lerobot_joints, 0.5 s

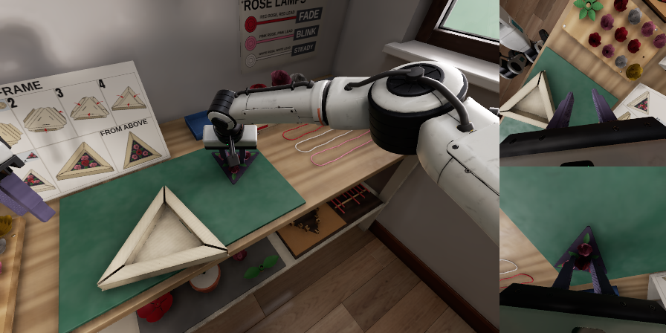R joints 93 -1 -116 57 83 -60 -110, 646 -11 798, 40 -4 -91, 10 100 0, 37. L joints 116 70 -114 105 -81 88 -168, 426 379 910, 0 -1 -100, 35 94 -1, 46. Torso joints 302. Base. Head -6 46. Camera 150 -8 1272, 69 -7 -72, -10 -99 0
{"right_j1.pos": 92.6, "right_j2.pos": -0.7, "right_j3.pos": -116.0, "right_j4.pos": 57.2, "right_j5.pos": 83.0, "right_j6.pos": -59.6, "right_j7.pos": -109.8, "right_grip.pos": 29, "left_j1.pos": 116.1, "left_j2.pos": 70.1, "left_j3.pos": -114.0, "left_j4.pos": 104.8, "left_j5.pos": -81.1, "left_j6.pos": 88.5, "left_j7.pos": -167.6, "left_grip.pos": 36, "t1.pos": 301.9, "forward.pos": 0.0, "left.pos": 0.0, "turn_left.pos": 0.0, "pan.pos": -5.8, "tilt.pos": 45.8}

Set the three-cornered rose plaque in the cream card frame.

{"right_j1.pos": 97.3, "right_j2.pos": 2.3, "right_j3.pos": -113.4, "right_j4.pos": 65.1, "right_j5.pos": 83.5, "right_j6.pos": -61.8, "right_j7.pos": -111.2, "right_grip.pos": 23, "left_j1.pos": 116.1, "left_j2.pos": 70.1, "left_j3.pos": -114.0, "left_j4.pos": 104.8, "left_j5.pos": -81.1, "left_j6.pos": 88.5, "left_j7.pos": -167.6, "left_grip.pos": 36, "t1.pos": 302.0, "forward.pos": 0.0, "left.pos": 0.1, "turn_left.pos": 0.0, "pan.pos": -5.8, "tilt.pos": 45.8}
